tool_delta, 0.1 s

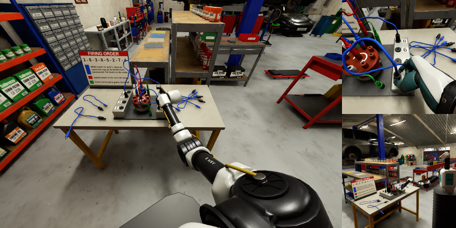R -77 552 663, -59 81 6, 29 14 95, 6, tips 16 34 123, 16 65 125, 7 45 63, -10 43 56, -22 42 51. Base. Head -30 42. Camera 652, 1 69 73, 100 -1 0

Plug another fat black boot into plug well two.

R500499502501499502494t504537481i509454473m500500500r500500500l500500500 B500500500
